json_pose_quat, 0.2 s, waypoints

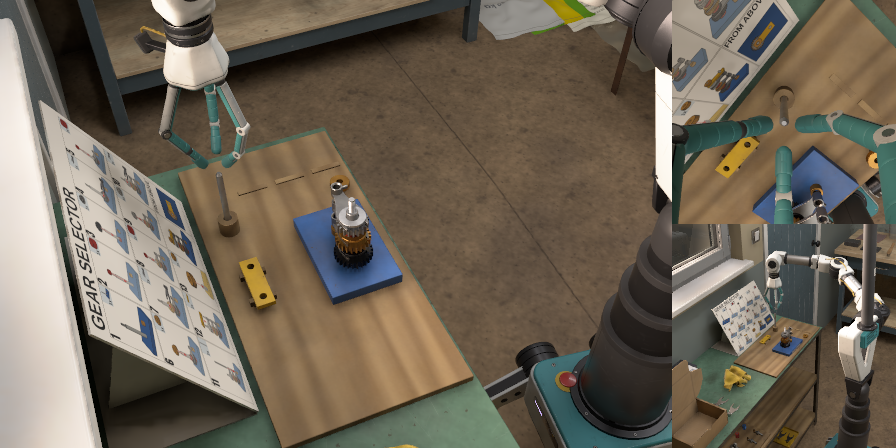R 682 -201 168, 0 0 -100, -95 -32 0, 23, tips 0 -18 199, 16 9 199, -16 9 199. Base. Camera 675 654 911, -13 -67 -73, -97 23 -4
{"arm": {"position": [0.682, -0.201, 0.168], "rotation": [0.000, -0.814, 0.581, 0.001], "gripper": 0.023, "thumb": [0.000, -0.018, 0.199], "index": [0.016, 0.009, 0.199], "middle": [-0.016, 0.009, 0.199]}, "base": [0.000, 0.000, 0.000]}

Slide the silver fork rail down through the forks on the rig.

{"arm": {"position": [0.681, -0.201, 0.143], "gripper": 0.022, "index": [0.015, 0.008, 0.199]}, "base": [0.000, 0.001, 0.000]}
